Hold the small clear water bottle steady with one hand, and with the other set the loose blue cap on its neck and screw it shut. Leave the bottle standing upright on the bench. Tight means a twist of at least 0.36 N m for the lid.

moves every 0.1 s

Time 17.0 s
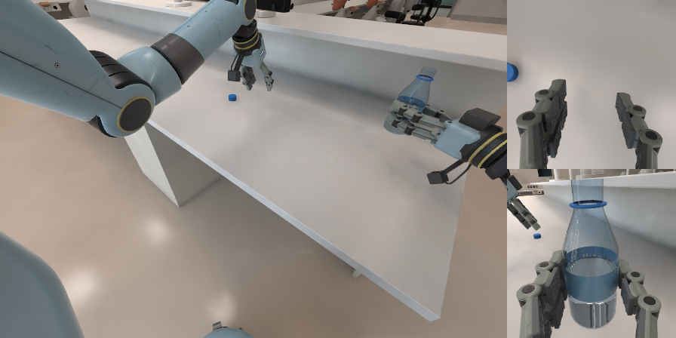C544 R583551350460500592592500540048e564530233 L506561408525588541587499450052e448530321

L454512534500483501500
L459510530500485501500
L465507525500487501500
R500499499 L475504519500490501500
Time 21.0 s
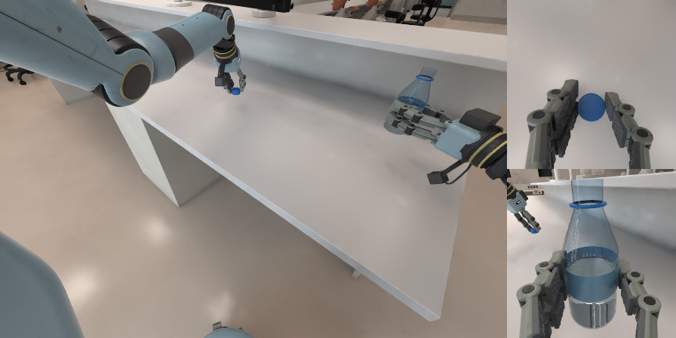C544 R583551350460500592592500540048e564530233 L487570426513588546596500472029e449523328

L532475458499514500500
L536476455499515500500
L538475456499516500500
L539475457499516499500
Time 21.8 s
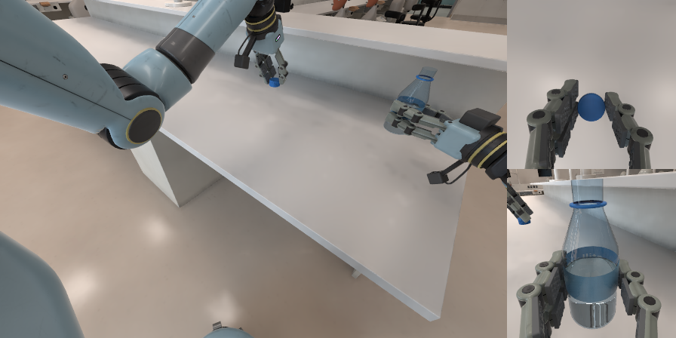C544 R583551350460500592592500540048e564530233 L518549391531588536575501434029e453534317

L545474463499516500500
L546474465499516500500
L547473467500517499500
L548473468500516499500
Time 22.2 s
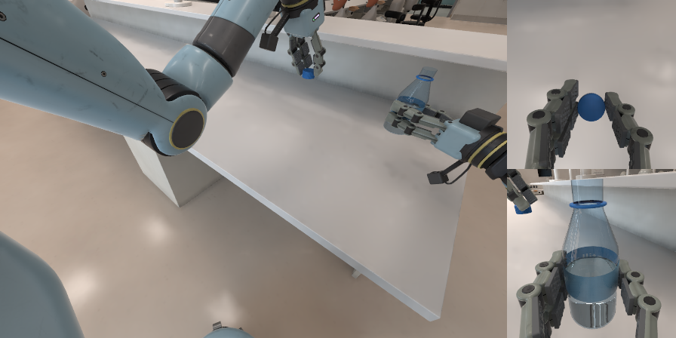C544 R583551350460500592592500540048e564530233 L535540378537588529560500420029e470534312

L549473469500516500500
L549473471500516500500
L550474473500516500500
L550474475500516499500
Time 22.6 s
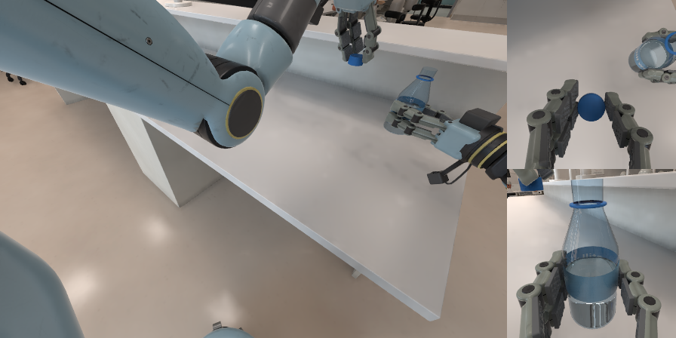C544 R583551350460500592592500540048e564530233 L558528365543589518538500407029e490527308

L550475476500516499500
L546480476500515499500
L541486477500514499500
L532494480500511499500
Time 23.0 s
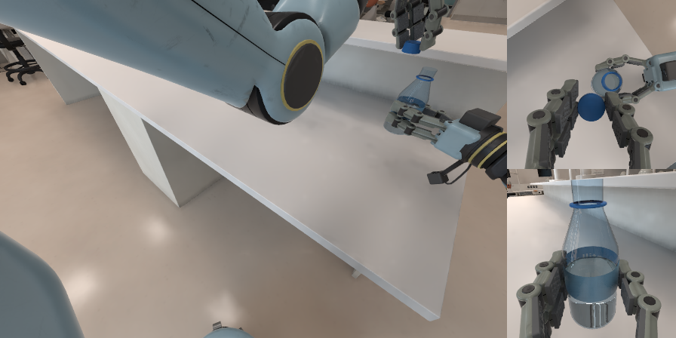C544 R583551350460500592592500540048e564531233 L577521355546588508517500401029e504517304

L523499483500509500500
L514501487500506500500
L509500492500504499500
L504501496
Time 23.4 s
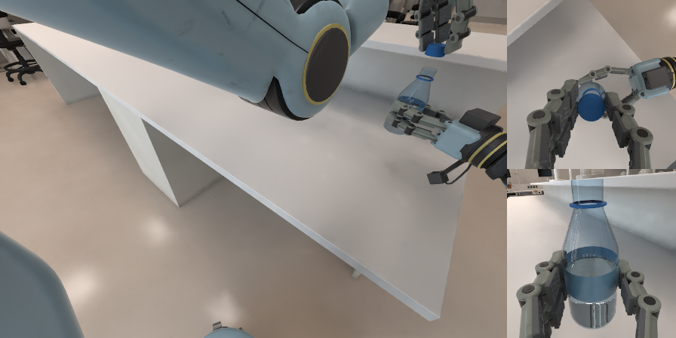C544 R583551350460500592592500540048e564530233 L583521350547588504509500400029e508514302

hold
L499500499500500500500
hold
hold
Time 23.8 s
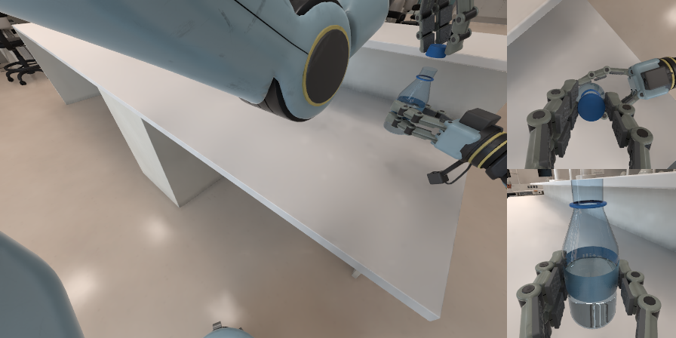C544 R583551350460500592592500540048e564530233 L583521350547588504508500400029e508514301

L500499500
L499501500500500498500
L498505500500500494500
L497509500499500491500
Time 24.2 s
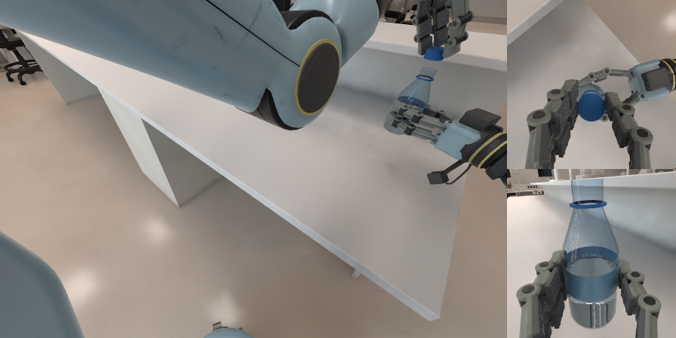C544 R583551350460500592592500540048e564530233 L583523350552586504508499400029e507517301

L497509500499500490500
L499507499499500492500
L502506499
L505505500500500500500
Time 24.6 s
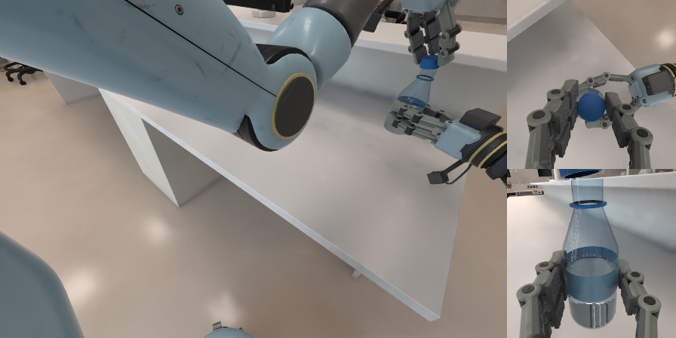C544 R583551350460500592592500540048e564530233 L583526350559581503508497400029e502522300

L506505500500500503500
L505504500500500506500
L503503500499500511500
L501502500499500511500
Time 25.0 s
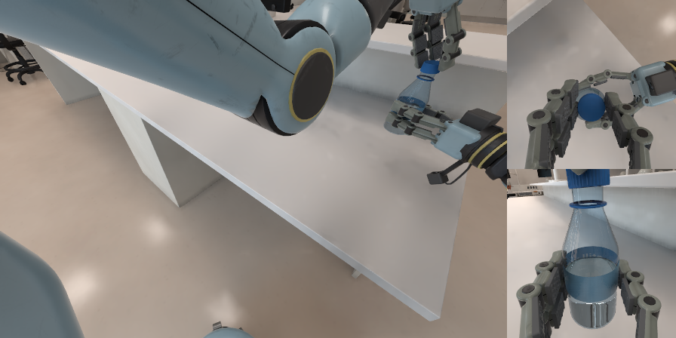C544 R583551350460500592592501540048e564530233 L585528350551586502508497400029e506518301

L500500499500500508500
L499500499500500504500
hold
hold
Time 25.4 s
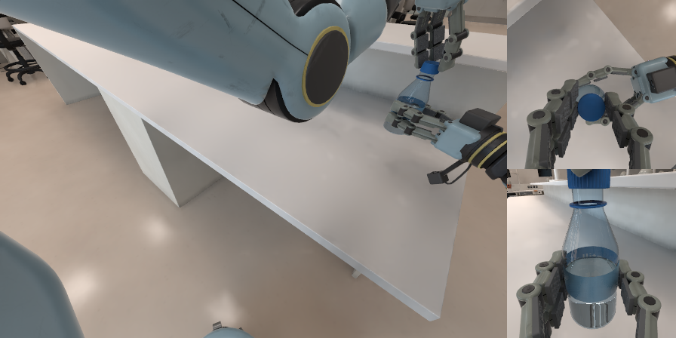C544 R583551350460500592592500540048e564530233 L585528350544590501509497400029e508515301

hold
L499501500
L499503500
L500504500
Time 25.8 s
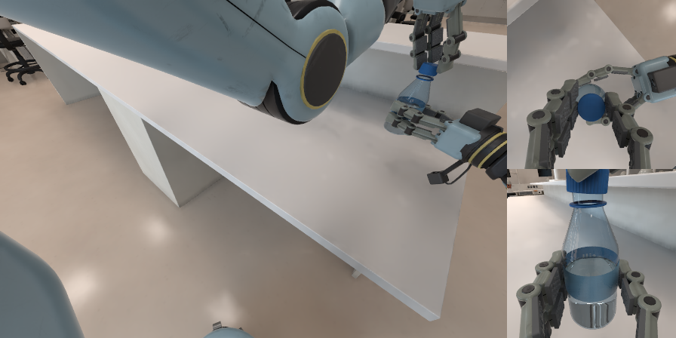C544 R583551350460500592592501540048e564530233 L585529350544590502509498400029e508515301

L500503499500500500521
hold
hold
L500499500
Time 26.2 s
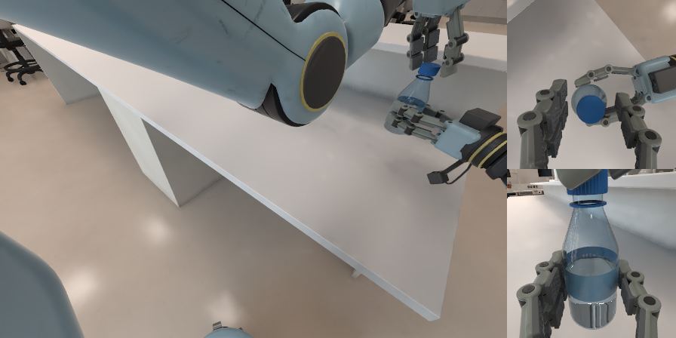C544 R583551350460500592592500540048e564530233 L585530350544590501509497400050e508516301

L500499500500498501500
L499500500500490508500
L499501500499479515500
L499501499496469521500
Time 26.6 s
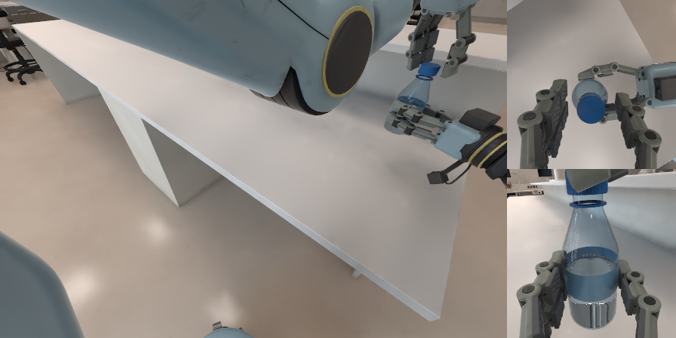C544 R583551350460500592592500540048e564530233 L584531351530595508529499404050e511512300

L498502499492461522500
L498501499489457519500
L498500499488454514500
L498499499492452508500
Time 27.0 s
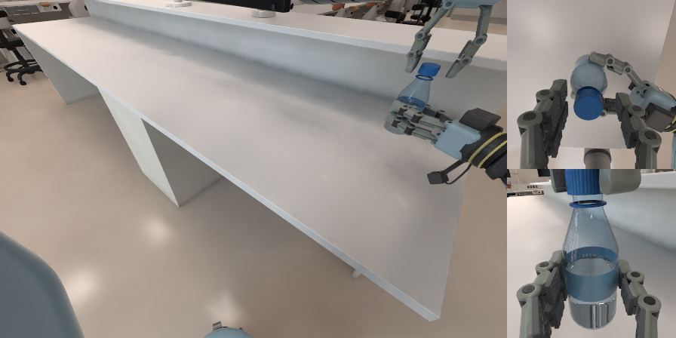C544 R583551350460500592592500540048e564531233 L584531350501600501581500441050e519492304

L498499499496451503500
L499500499499451500500
L499500500500450499500
L500500500500450500500
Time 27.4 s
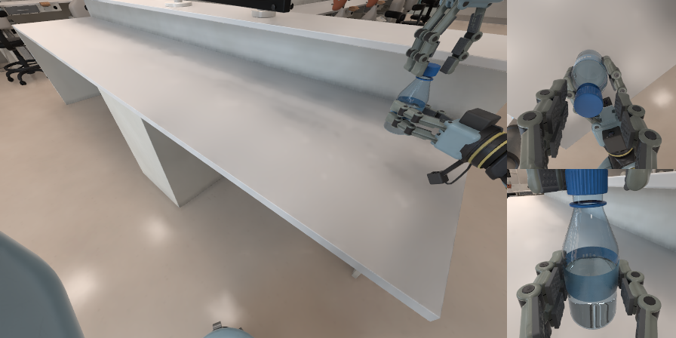C544 R583551350460500592592500540048e564530233 L584531350500600500600500509050e519487305

L500500499500450500500
L500499499500450500500
L499500499500450500500
L499499500500450500500
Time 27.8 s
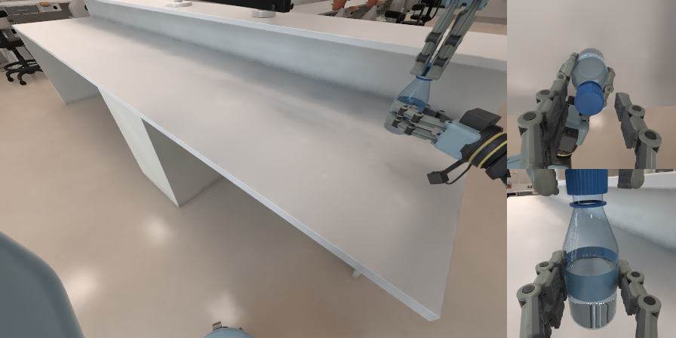C544 R583551350460500592592500540048e564530233 L584531350500600500568500573050e519487305

L499500500500450500500
L500499500500451500500
L500499500500452500500
L500499500500459500500
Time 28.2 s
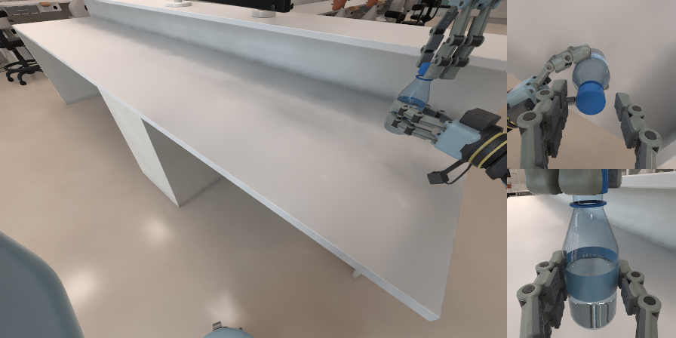C544 R583551350460500592592500540048e564530233 L584531350500600500505500600050e519486306

L499500499500469500465
L500499499500483500500
hold
L500499500
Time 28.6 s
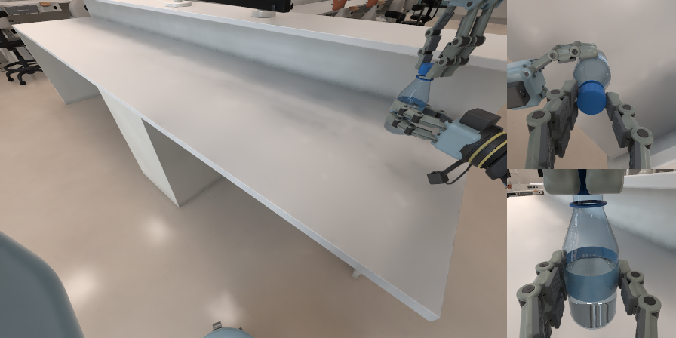C544 R583551350460500592592500540048e564530233 L584531350500600500483500599029e519486306

hold
hold
hold
hold
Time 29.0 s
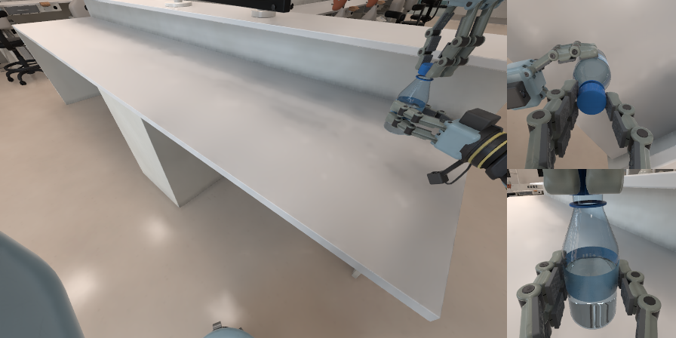C544 R583551350460500592592500540048e564531233 L584531350500600500484500599029e519486306

hold
hold
L499499500
hold
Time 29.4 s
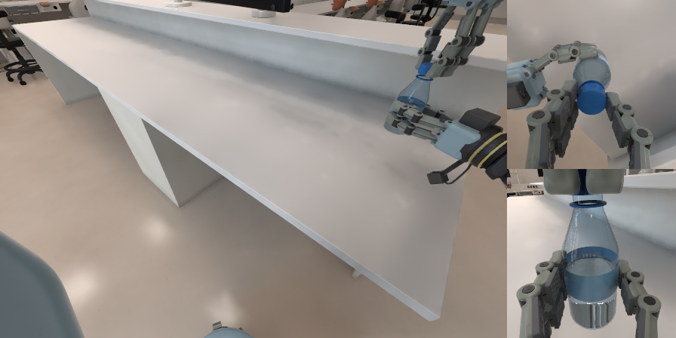C544 R583551350460500592592500540048e564530233 L584531350500600500484500599029e519486306

hold
hold
L499500499501514500500
L499500498501529500500
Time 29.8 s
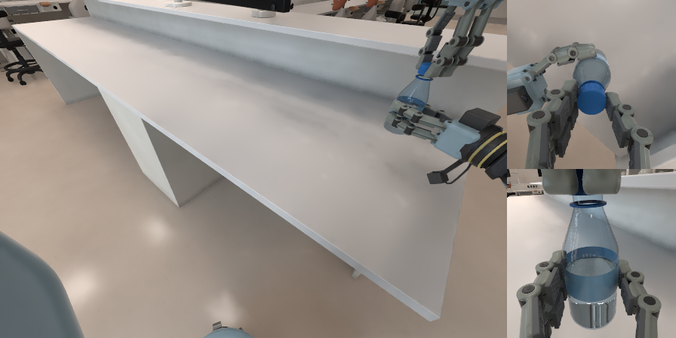C544 R582551350460500592592500540048e564530233 L584531350500600500497500600029e519487305

L498500498500542500500
L498500498500551500500
L498500498500556500500
L498500498500556500500
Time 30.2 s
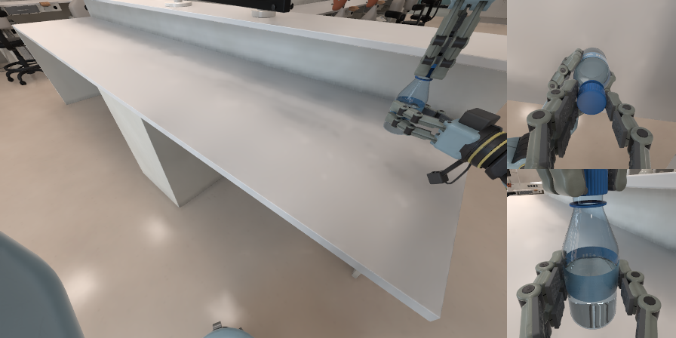C544 R582551350460500592592499540048e564531233 L583531350500600500565500576029e519489305

L498500498500556500500
L497500498500557500500
L497500499500557500500
L497500499500556500500
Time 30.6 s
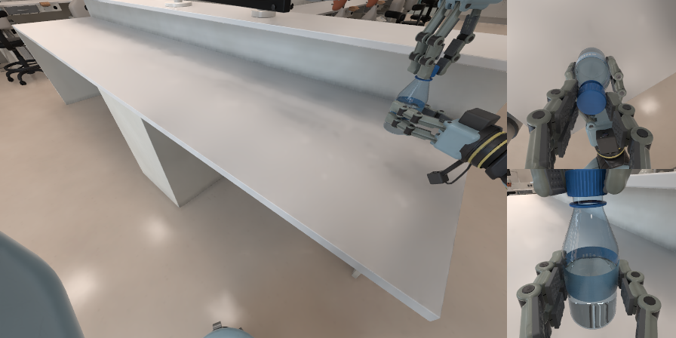C544 R582551350460501592592499540048e563531233 L582532349500600500600500504029e519491304

L497500500500556500500
L497500500500556500500
L497500501500556500500
L497500501500557501500
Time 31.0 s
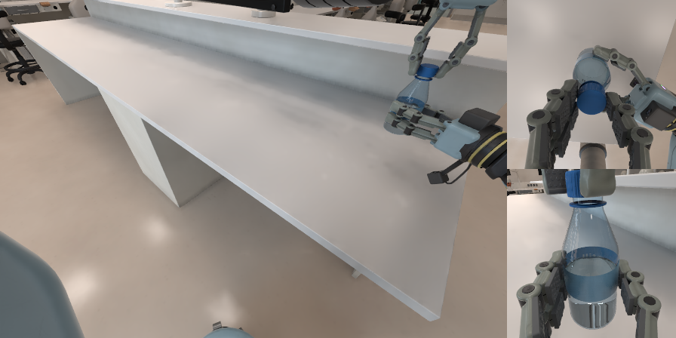C544 R582551350460501592592499540048e563531233 L582532350501600500572500430029e518492304

L497500501500557501500
L498500501500556500500
L498500502500556500500
L499500502500556500500
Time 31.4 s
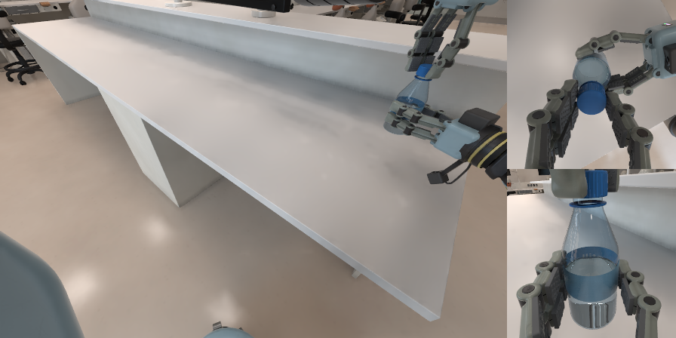C544 R582551350460501592592499540048e563531233 L582532350500600500508500400029e518492305

L499500502500557501500
L499500502500557501500
L500500501500556500500
L500500501500555500500
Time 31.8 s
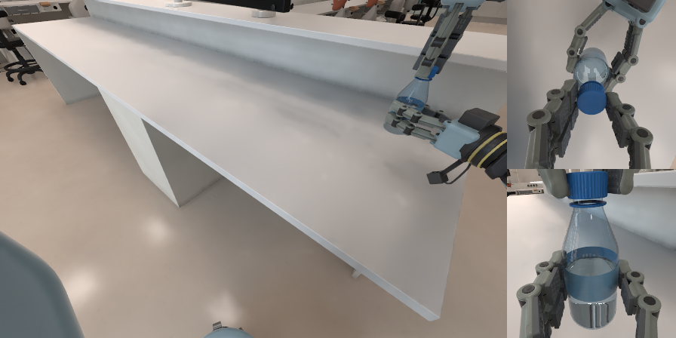C544 R582551350460501592592500540048e563530233 L582532351500600500432500426029e518490305

L500499501500554500500
L501499501500551500500
L500500500500545501500
L500500499501539501500
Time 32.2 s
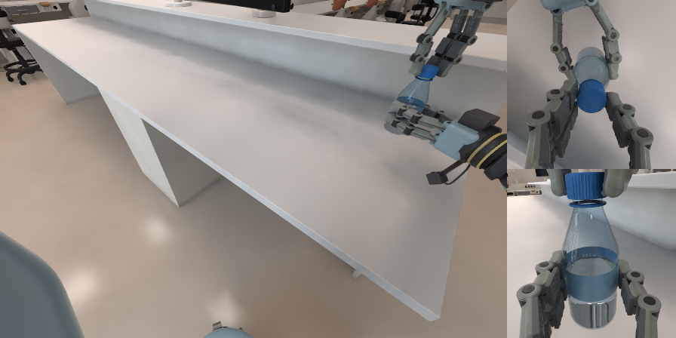C544 R583551350461500592592499539048e563531233 L582532351500600500400500495030e518488306

L500500499500531500500
L500499499500522500500
L499499499500513500500
hold
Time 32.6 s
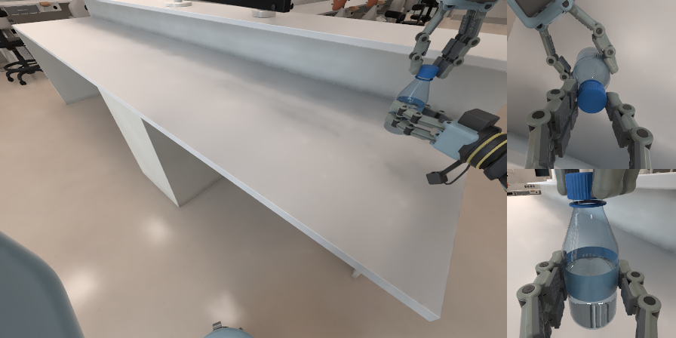C544 R583551350461500592592499539048e563531233 L583532351500600500402500521029e518488306

hold
hold
L499500500500501500521
hold
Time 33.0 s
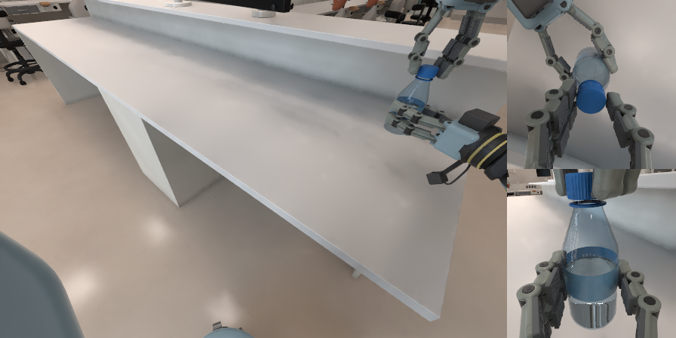C544 R583551350460500592592500540048e563531233 L583532351500600500402500521037e518489306

hold
L500499499
hold
hold
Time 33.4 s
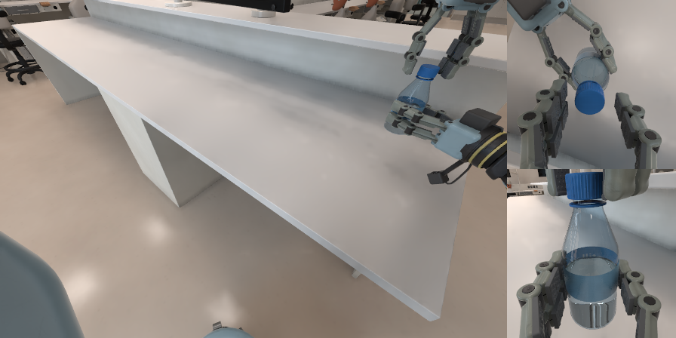C544 R583551350460500592592500540048e564530233 L583532351500600500402500522050e518489306

L500499500500493500500
L499499500500479500500
L498499500500465500500
L497500499500455500500
